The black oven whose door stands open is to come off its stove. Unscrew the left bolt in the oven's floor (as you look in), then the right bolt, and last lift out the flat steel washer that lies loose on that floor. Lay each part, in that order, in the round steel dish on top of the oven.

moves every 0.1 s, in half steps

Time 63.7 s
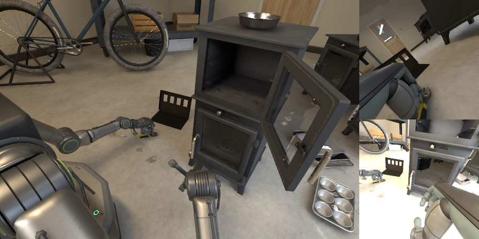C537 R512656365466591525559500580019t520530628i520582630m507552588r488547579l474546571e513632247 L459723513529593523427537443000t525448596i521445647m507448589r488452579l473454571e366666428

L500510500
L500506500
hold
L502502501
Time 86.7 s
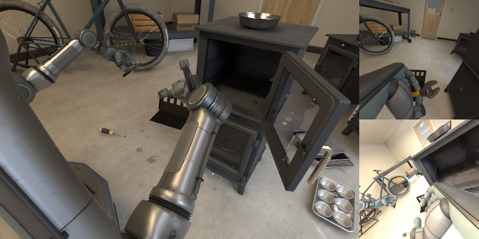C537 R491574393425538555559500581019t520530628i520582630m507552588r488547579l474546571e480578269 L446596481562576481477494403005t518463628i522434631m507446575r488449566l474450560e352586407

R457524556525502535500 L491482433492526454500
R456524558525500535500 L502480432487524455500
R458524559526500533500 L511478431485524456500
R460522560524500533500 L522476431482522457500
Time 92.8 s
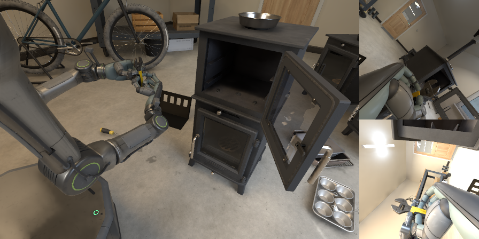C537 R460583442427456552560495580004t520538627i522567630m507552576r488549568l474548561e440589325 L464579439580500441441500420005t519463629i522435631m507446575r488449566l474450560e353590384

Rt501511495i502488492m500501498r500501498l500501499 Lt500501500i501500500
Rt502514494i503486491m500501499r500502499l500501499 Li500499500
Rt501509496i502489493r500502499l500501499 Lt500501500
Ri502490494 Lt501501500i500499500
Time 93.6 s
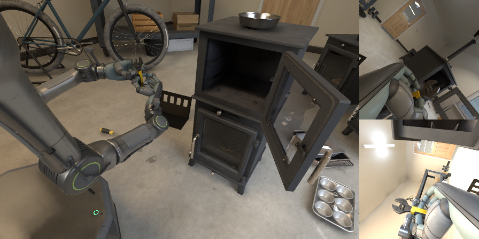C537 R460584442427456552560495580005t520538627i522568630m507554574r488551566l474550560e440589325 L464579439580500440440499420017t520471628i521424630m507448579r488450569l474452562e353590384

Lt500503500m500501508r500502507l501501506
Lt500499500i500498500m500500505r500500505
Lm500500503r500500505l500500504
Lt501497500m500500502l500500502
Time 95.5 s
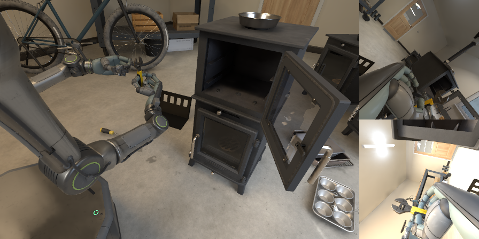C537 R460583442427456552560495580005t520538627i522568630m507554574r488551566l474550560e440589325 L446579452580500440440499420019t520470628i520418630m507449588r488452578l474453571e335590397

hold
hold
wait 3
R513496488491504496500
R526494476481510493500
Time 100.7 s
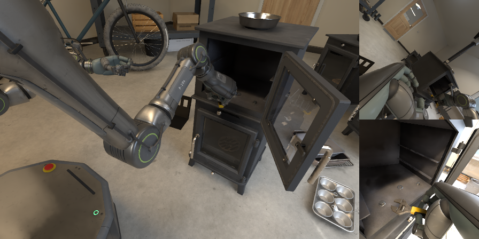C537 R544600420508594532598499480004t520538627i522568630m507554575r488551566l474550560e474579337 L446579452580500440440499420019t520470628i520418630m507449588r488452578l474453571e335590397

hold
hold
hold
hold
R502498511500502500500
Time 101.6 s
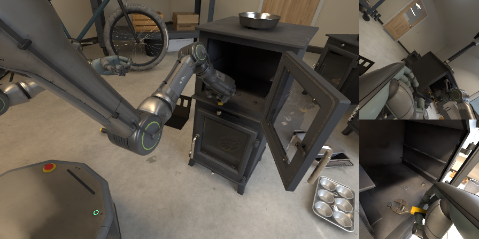C537 R545602426508595530598499479004t520538627i522568630m507554575r488551566l474550560e474576343 L446579452580500440440499420019t520470628i520418630m507449588r488452578l474453571e335590397

R507498533
R504502523
R501506513
R499508504502500501500
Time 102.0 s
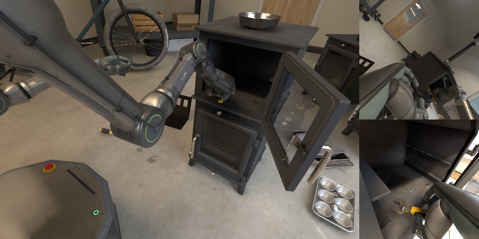C537 R546602431508595530598498479004t520538627i522568630m507554575r488551566l474550560e475574347 L446579452580500440440499420019t520470628i520418630m507449588r488452578l474453571e335590397

R500508500
R498506499
hold
R496500499
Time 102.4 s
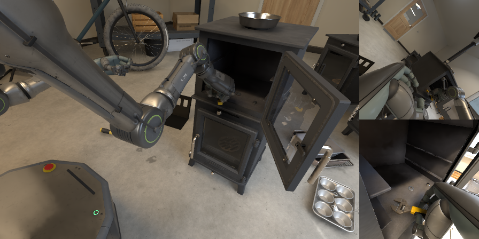C537 R546604431508595531598499479004t520538627i522568630m507554575r488551566l474550560e475574346 L446579452580500440440499420019t520470628i520418630m507449588r488452578l474453571e335590397

R496498499
R496498499
hold
hold
R500498500
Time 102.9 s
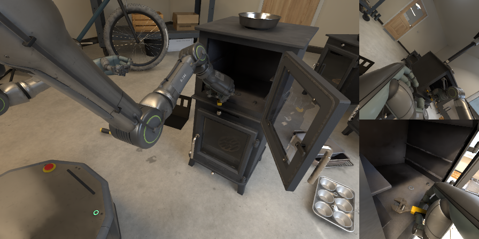C537 R546604431508595531598499479004t520538627i522568630m507554575r488551566l474550560e475575346 L446579452580500440440499420019t520470628i520418630m507449588r488452578l474453571e335590397

hold
hold
R501498498
hold
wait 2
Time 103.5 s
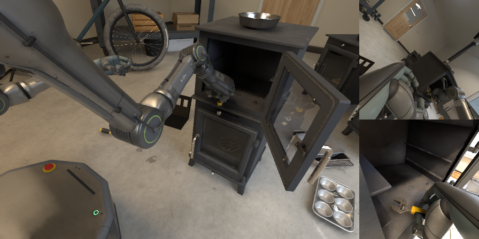C537 R546604431508595531598499479004t520538627i522567630m507554575r488551566l474550560e475575346 L446579452580500440440499420019t520470628i520418630m507449588r488452578l474453571e335590397

Rt505521490
R499498502
R500498506
R501496509
R500496511
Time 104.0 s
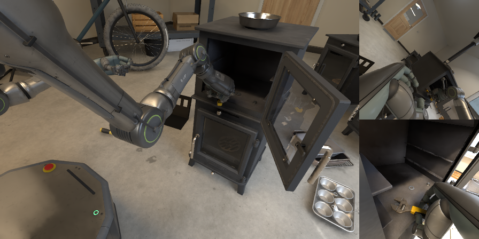C537 R546604431508595531598499479004t520538627i522567629m507554575r488551566l474550560e475574346 L446579452580500440440499420019t520470628i520418630m507449588r488452578l474453571e335590397

R499496497
hold
hold
hold
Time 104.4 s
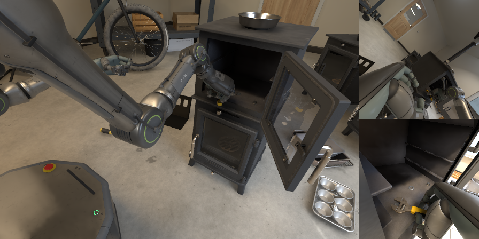C537 R546604431508595531598499479004t520538627i522567629m507554575r488551566l474550560e475575346 L446579452580500440440499420019t520470628i520418630m507449588r488452578l474453571e335590397

hold
R498498499
R498496499t505517492i504483488
R499496497498498499500t504513495i503486491m500500499l500500499
R501494498498496499500t504508497i502490494
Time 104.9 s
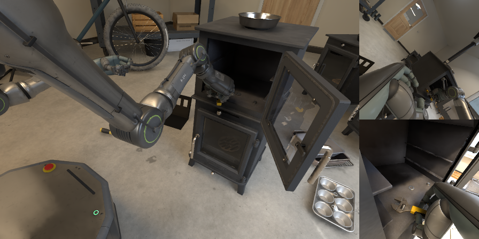C537 R546604431508595531598499479005t521538627i522567629m507554574r488551566l474550560e475575346 L446579452580500440440499420019t520470628i520418630m507449588r488452578l474453571e335590397

R501496496498494499500t503505499i502493496
Rt502504499i501494496
R501496498t501503500i501495497l500500501
Rt501502499i501496497m500500501
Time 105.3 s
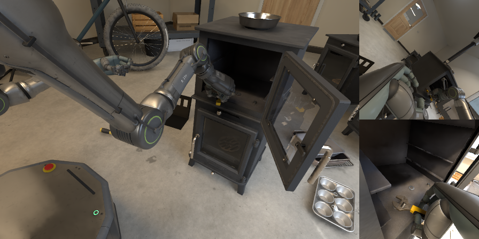C537 R546604431507595530598499482006t522537628i522568630m507554574r488551566l474550560e475575346 L446579452580500440440499420019t520470628i520418630m507449588r488452578l474453571e335590397

Rt500502499
R498496499500498500500t500501499i500497498l501500500
R500498500500496500500m500500501r500500501l501499501
R501498498
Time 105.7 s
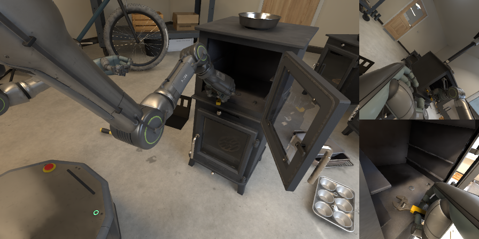C537 R546604431507595530598499483006t522537628i522569630m507554575r488551566l474550560e475575345 L446579452580500440440499420019t520470628i520418630m507449588r488452578l474453571e335590397

R501498498m500499502r500499502
Rl501500501
R498496499i500497499l501500501
Rt499500500m500500501r500500501
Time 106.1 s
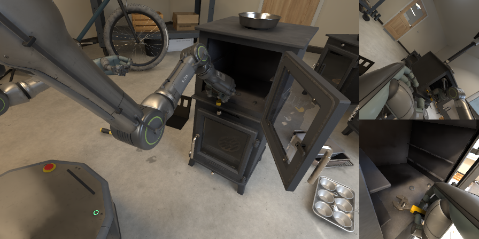C537 R546604431506595530599499484006t522537628i522569630m507553577r488550568l474549562e476575345 L446579452580500440440499420019t520470628i520418630m507449588r488452578l474453571e335590397

Rl500499501
R496498499i501496498m500500501
Rt500503499i501495498m500500501
Rr500500501
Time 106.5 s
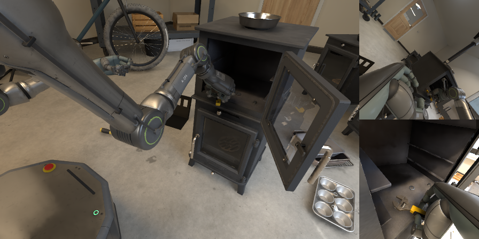C537 R546604431506595530599499483006t522536628i522568630m507553578r488550569l474548563e475575345 L446579452580500440440499420019t520470628i520418630m507449588r488452578l474453571e335590397

hold
R500496500
hold
R501496498
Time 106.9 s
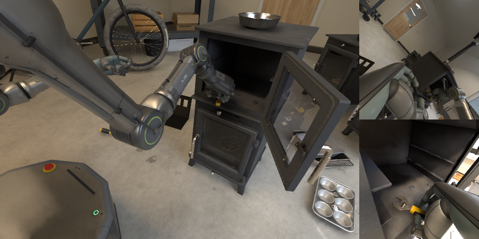C537 R546604431506595530599499483006t522536628i522568630m507553578r488550570l474548563e475575345 L446579452580500440440499420019t520470628i520418630m507449588r488452578l474453571e335590397

hold
hold
hold
R500498500i500497499
Rt500501500i500499500
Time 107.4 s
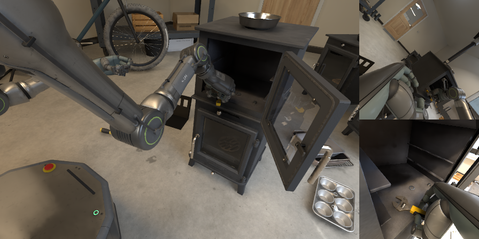C537 R546604431506595530599499483006t522536628i522568630m507553578r488550570l474548563e475575345 L446579452580500440440499420019t520470628i520418630m507449588r488452578l474453571e335590397

Rt500499500i500501500
hold
Rt500499499i500501499
Rt500499500
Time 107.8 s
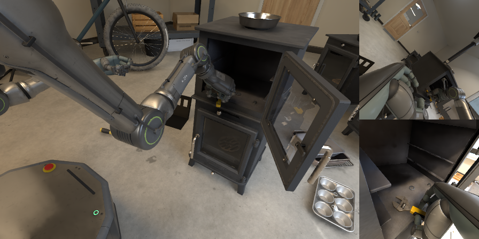C537 R546604431507595530599499483009t521535628i522570630m507553578r488550570l474548563e475575345 L446579452580500440440499420019t520470628i520418630m507449588r488452578l474453571e335590397

Rt500496500i500503500
Rt499494500i499508500m500500502r500500502l500500502
Rt499492500i499511500m500499506l500500503
Rt499496500m500500507r500500502l500500504
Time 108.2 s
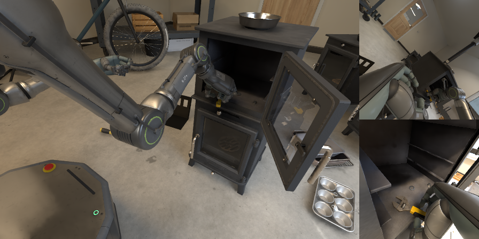C537 R546604431506595530599499483020t521527628i521579630m507552582r488550572l474548565e475575345 L446579452580500440440499420019t520470628i520418630m507449588r488452578l474453571e335590397

Rt499500500m500500507r500500502l500500503
Rr500500502
Rt500502500m500500503r499500502l501500502
Rr499500502
Rt500501500r500500502
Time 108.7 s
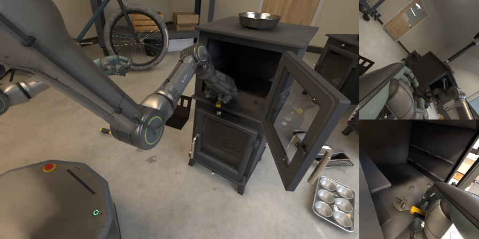C537 R546604431506595530599499483020t520529628i521581630m507552588r488550575l474548569e475575345 L446579452580500440440499420019t520470628i520418630m507449588r488452578l474453571e335590397

Rr500500502l500499501
Rr500499502l500499501
hold
Rr500499501l501500501
R498496493r500499501l501500501
R494494481503500499500
R491496467504502500500r500499501
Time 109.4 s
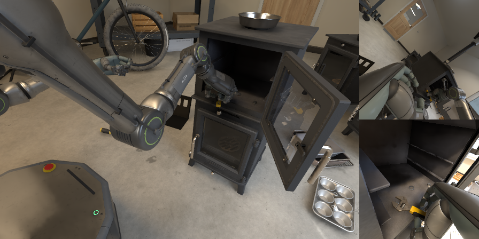C537 R546604430507595531599498483019t520530628i521581630m507552588r488549578l475547571e475575344 L446579452580500440440499420019t520470628i520418630m507449588r488452578l474453571e335590397

R487500455509504499500
R485504449513506501500
R483508449515508499500
R486508458513508501500
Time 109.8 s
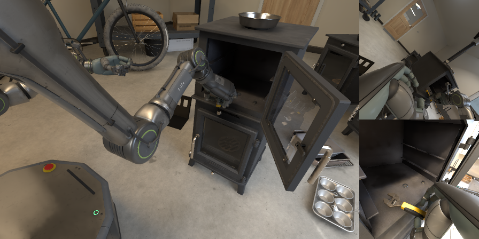C537 R544604423508593536598499481019t520530628i521581630m507552588r488548578l475547571e472580337 L446579452580500440440499420019t520470628i520418630m507449588r488452578l474453571e335590397

R489506472
hold
hold
hold
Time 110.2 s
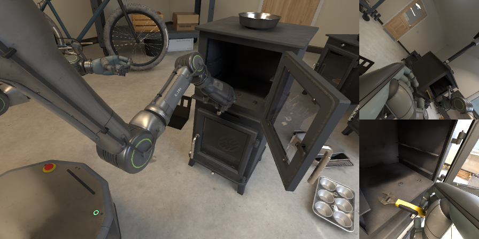C537 R543605420508592539598500478019t520530628i521581630m507552588r488548578l475547571e470582333 L446579452580500440440499420019t520470628i520418630m507449588r488452578l474453571e335590397

hold
Rt500504500i500496500
R500496500t500505500i500494500
hold
Ri501494500
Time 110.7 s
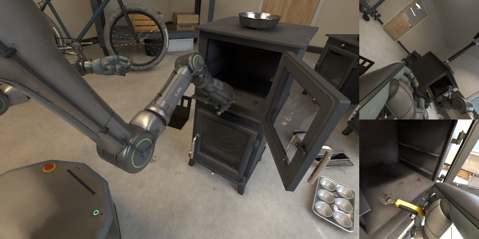C537 R543605420508592539598500478012t520534628i521576630m507552588r488548578l475547571e470582333 L446579452580500440440499420019t520470628i520418630m507449588r488452578l474453571e335590397

Rt501502500i501494500
Ri501494500
Rt500503500i500494500
Rt500503499i501494499
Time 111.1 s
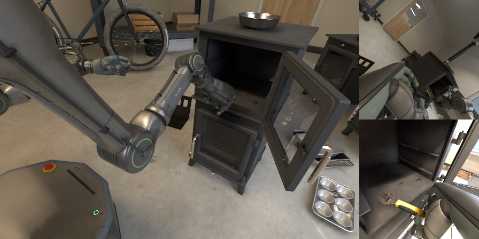C537 R543605420508592539598500478007t521536629i521570631m508552588r488548578l475547571e470581333 L446579452580500440440499420019t520470628i520418630m507449588r488452578l474453571e335590397

Rt500503498i501495497
Rt501512494i502488492m500500497r500500497l500500498
Rt502521489i504481487m500500496l501500497
Rt503523488i505478485r500500496
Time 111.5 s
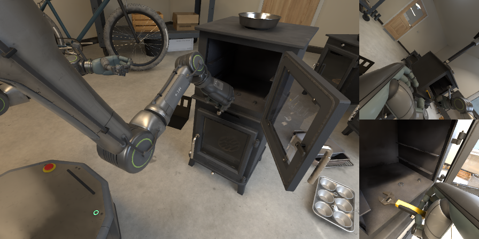C537 R543605420508592539598500478005t521537627i522569630m508552585r488548576l475547568e470581333 L446579452580500440440499420019t520470628i520418630m507449588r488452578l474453571e335590397

Rt502525487i505476484m500500496r500500497l501501497
Rm500500496r500500497l501501497
Rm500500496r500500497l500501497
Rt503524487m500500496r500501497l500500497
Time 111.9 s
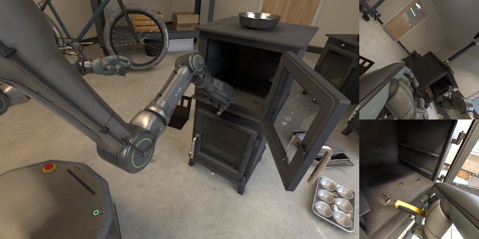C537 R543605420509592539598500478005t521538628i522569631m508552580r488548572l475548565e470581333 L446579452580500440440499420019t520470628i520418630m507449588r488452578l474453571e335590397

hold
Rm500500497r500501497l500501497
Rm500500497r500501497
R503498497498496499500
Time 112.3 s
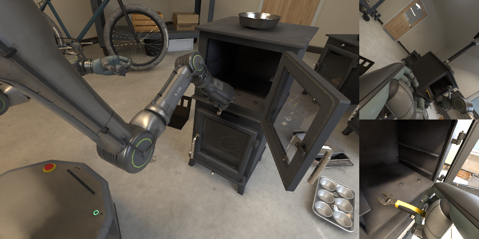C537 R543605420508592539598500478005t521538628i522569631m508552576r488549568l474549562e470581333 L446579452580500440440499420019t520470628i520418630m507449588r488452578l474453571e335590397

R506496496496490500500m500501498r500501498l500501499
R510492495494486500500
R512488496491486501500
R507488498491490501500r499502499
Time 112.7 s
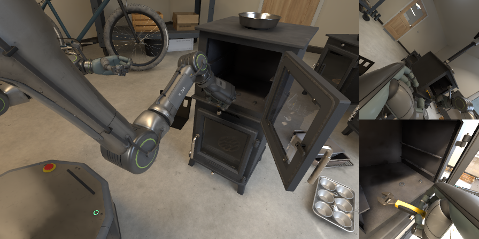C537 R544604419506593536599500485005t521538628i522568631m508553575r488550567l474550561e473581333 L446579452580500440440499420019t520470628i520418630m507449588r488452578l474453571e335590397

R503488499491494501500
R498492499493498502500
hold
R498496499497500501500
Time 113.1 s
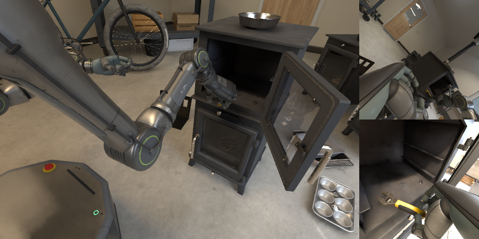C537 R544603419505595532599500486005t521538628i522568631m508553575r488551566l474550561e474580334 L446579452580500440440499420019t520470628i520418630m507449588r488452578l474453571e335590397

R498498499
R498498499498500499500
R496498499
hold
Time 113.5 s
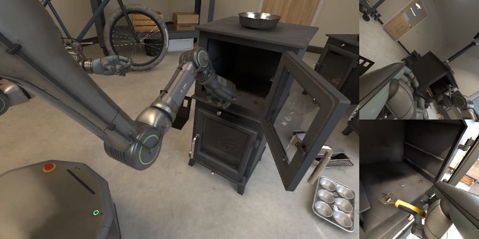C537 R544603419505595532599500486005t521538628i522568631m508553575r488551566l474550561e474580334 L446579452580500440440499420019t520470628i520418630m507449588r488452578l474453571e335590397

R496498499
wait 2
R498498499
R496498500
hold
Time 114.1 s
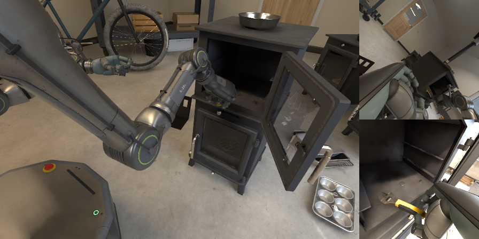C537 R544603419505595531599500486005t522538628i522568631m508553575r488551566l474550561e474580334 L446579452580500440440499420019t520470628i520418630m507449588r488452578l474453571e335590397

hold
R496496499
hold
hold
R498498499
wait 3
R500500500500498500500
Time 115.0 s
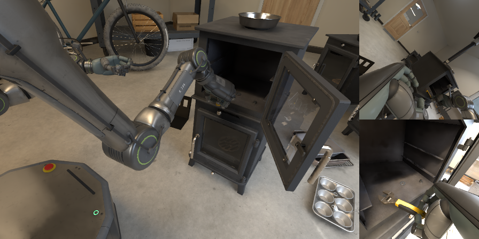C537 R543603419505595531599499486005t522538628i522568631m508553575r488551566l474550561e473580334 L446579452580500440440499420019t520470628i520418630m507449588r488452578l474453571e335590397

R503500499499496502500
R504500500499494502500
R504498500500494500500
R503496499500494500500
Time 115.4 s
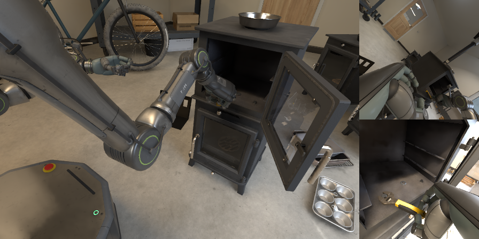C537 R544604419503595531599500489005t522538628i522568631m508553575r488551566l474550561e474580334 L446579452580500440440499420019t520470628i520418630m507449588r488452578l474453571e335590397

hold
R501496498500496500500
hold
R498498499
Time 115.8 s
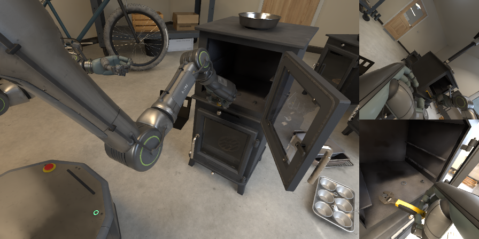C537 R544604419503595531600500491005t522538628i522568631m508553575r488551566l474550561e475580333 L446579452580500440440499420019t520470628i520418630m507449588r488452578l474453571e335590397

hold
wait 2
R496498499
hold
hold
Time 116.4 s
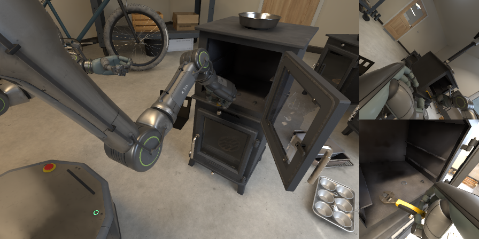C537 R544604419503595531600500491005t522538628i522568631m508553575r488551566l474550561e475580333 L446579452580500440440499420019t520470628i520418630m507449588r488452578l474453571e335590397

hold
R498496499
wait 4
R499498504
R500498506
